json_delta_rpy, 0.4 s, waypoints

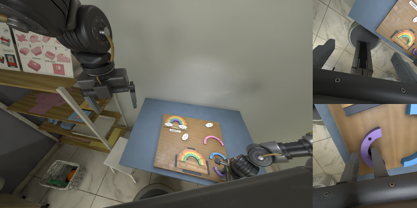R 183 -422 866, 0 0 -100, 91 -41 0, 25. L 378 81 1349, 0 0 -100, 0 -100 0, 110. Base. Camera 129 -13 1604, 68 -11 -73, -16 -99 0

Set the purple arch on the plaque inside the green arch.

{"right": {"position": {"x": 0.0, "y": 0.0, "z": 4.0}, "grip": 0.06}, "left": {"position": {"x": -0.3, "y": 0.1, "z": -0.4}}, "base": {"forward": -0.1, "left": 0.0, "turn_left": -0.1}}
